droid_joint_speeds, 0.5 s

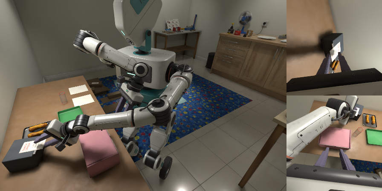R joints 124 -10 -101 97 -80 91 132, 387 58 161, 44 -24 -87, -49 -87 0, 45. L joints 84 5 -97 64 -79 23 -94, 614 -202 88, 35 -78 -52, 39 -38 84, 33. Torso joints 278. Base. Camera 776 415 622, -73 -42 -53, -50 86 1

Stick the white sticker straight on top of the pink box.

[0.00, 0.00, 0.00, 0.00, 0.00, 0.00, 0.00, 0.65, -0.01, -0.02, 0.02, -0.03, 0.02, 0.02, -0.03, 1.00, 0.000, 0.000, 0.000, 0.000]
